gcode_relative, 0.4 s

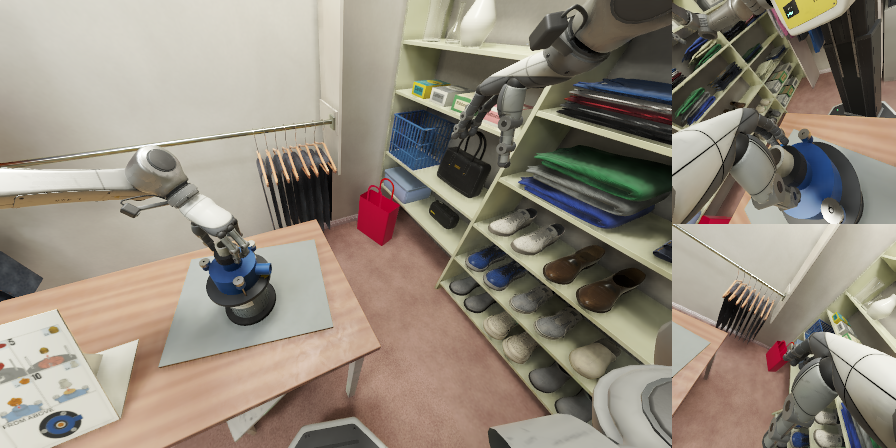R 498 -322 528, 0 0 -100, 100 0 0, 104, tips 9 -10 133, 25 112 135, 7 113 135, -11 113 131. L 538 217 263, -1 0 -100, 44 90 0, 65, tips 12 -10 133, 26 -92 135, 7 -92 135, -11 -44 71. Base. Camera 136 -10 699, 73 -10 -68, -13 -99 0

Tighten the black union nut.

T1 G91 G1 X1.1 Y-0.9 Z-0.6
T2 G91 G1 X1.1 Y-0.4 Z-0.3 A0.1 B-0.2 C0.2 S65.4
T2 M100 (thumb) -0.2 -1.6 0.0
